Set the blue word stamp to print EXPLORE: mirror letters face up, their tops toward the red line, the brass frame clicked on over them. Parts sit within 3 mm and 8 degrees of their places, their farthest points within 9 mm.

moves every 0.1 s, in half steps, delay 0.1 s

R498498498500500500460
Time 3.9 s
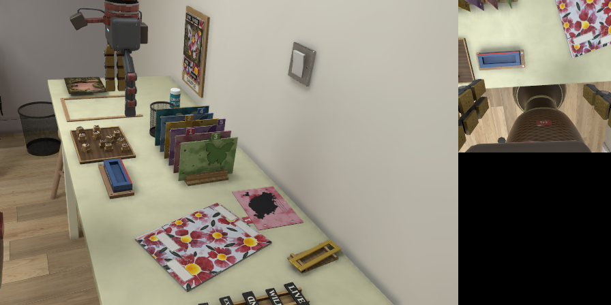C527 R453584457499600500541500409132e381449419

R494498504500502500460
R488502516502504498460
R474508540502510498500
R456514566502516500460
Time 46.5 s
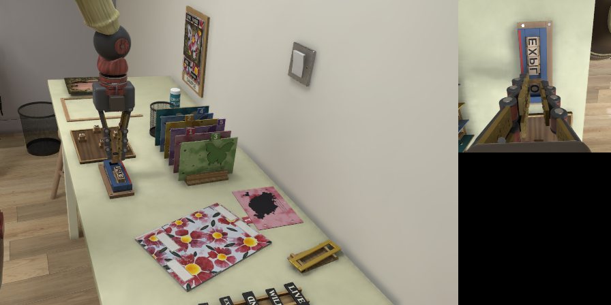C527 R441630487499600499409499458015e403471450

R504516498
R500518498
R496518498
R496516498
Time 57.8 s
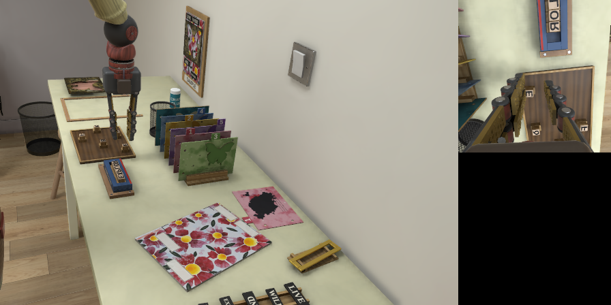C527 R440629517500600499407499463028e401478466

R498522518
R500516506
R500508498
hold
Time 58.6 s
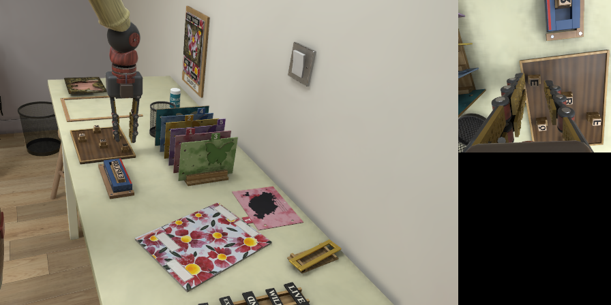C527 R440635521500600500407500463028e403482469

R496528502
R500524500
R500514496
hold
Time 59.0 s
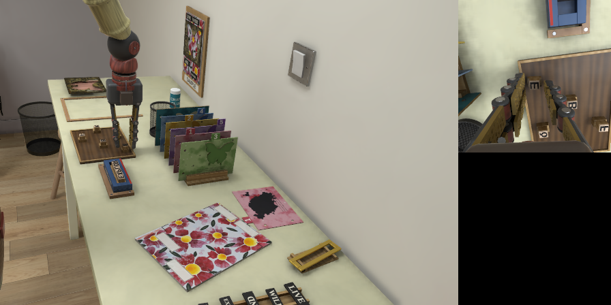C527 R439641522500600500407500464028e404485471

hold
R498496498
R498498498500500500483
hold
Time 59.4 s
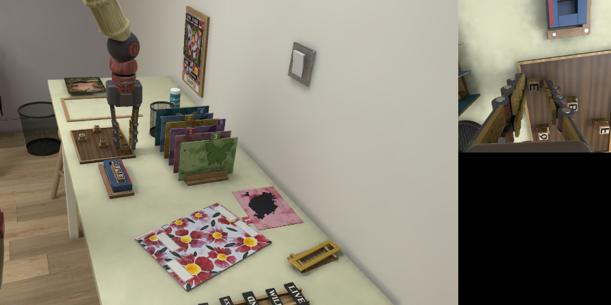C527 R439641522500600500407500464028e404485471

hold
hold
hold
hold
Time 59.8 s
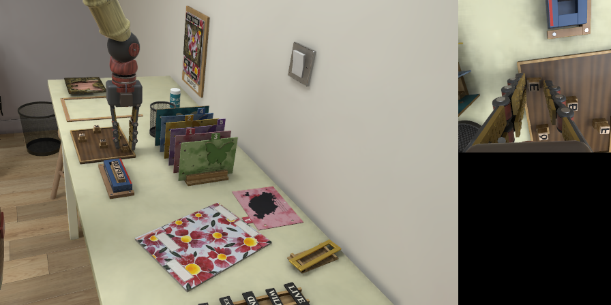C527 R439641522500600500407500464021e404485471

hold
hold
hold
R498496498500500500495
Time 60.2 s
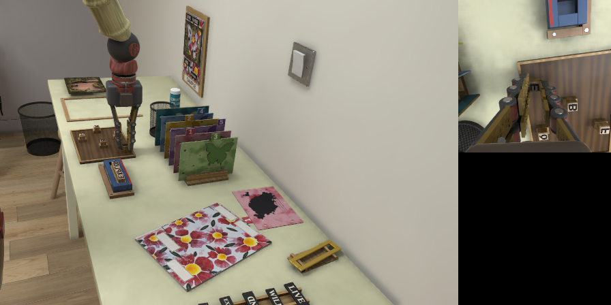C527 R439641522500600500407500464015e404485471

hold
hold
R500496498
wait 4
R498484496
R498470496
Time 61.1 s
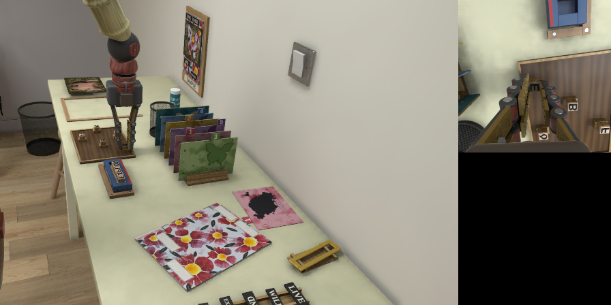C527 R439641522500600500407500464015e404485471

R500452488
R498444474500498500500
R496444442500494500500
R491454412498492500500
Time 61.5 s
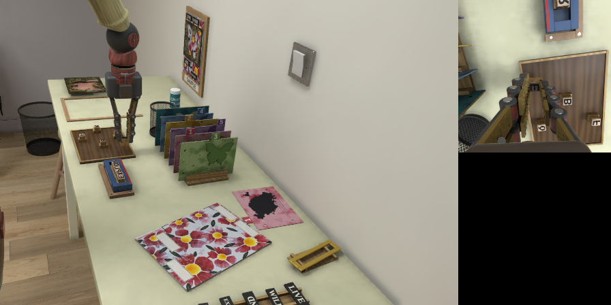C527 R439631519500600501407500463015e401477464

R491468398498492500500
R493482406498494500500
R495500424498496500500
R496514446498496500500
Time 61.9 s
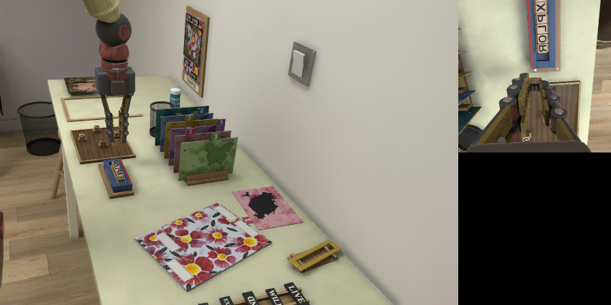C527 R438626499500600501409501459015e399470453

R496520470
R498516488
R498508496
hold
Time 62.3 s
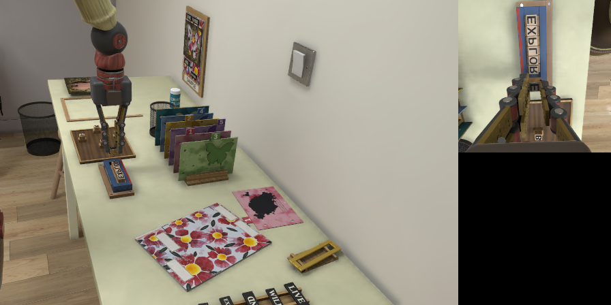C527 R438630494500600500410500457015e400471453

hold
hold
hold
R502500496498502510500
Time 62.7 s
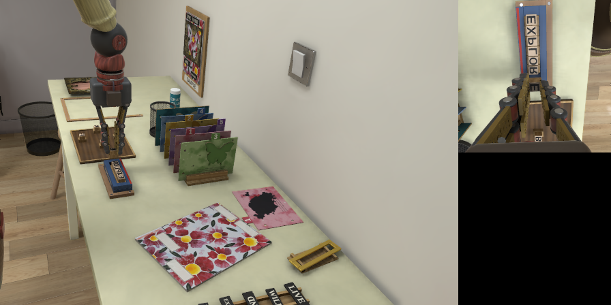C527 R438630494500600500410500457015e400471453

R504504496496504516500
R504506498496504514500
R502506500
R498508498
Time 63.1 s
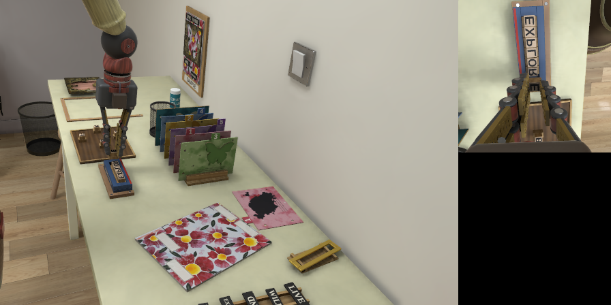C527 R438632494492600497409491460015e404474455

R496510496
R498516496
R500518498
R500516498
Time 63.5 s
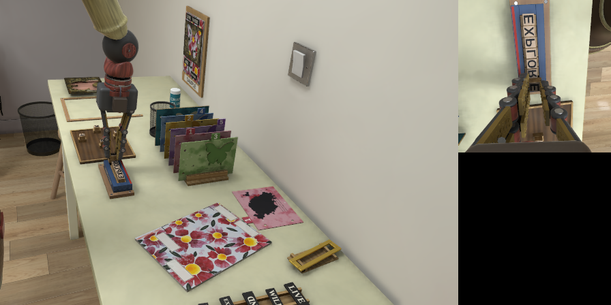C527 R438635494492600497409492460015e406476456

R498510498
R498504498
R498500496
hold
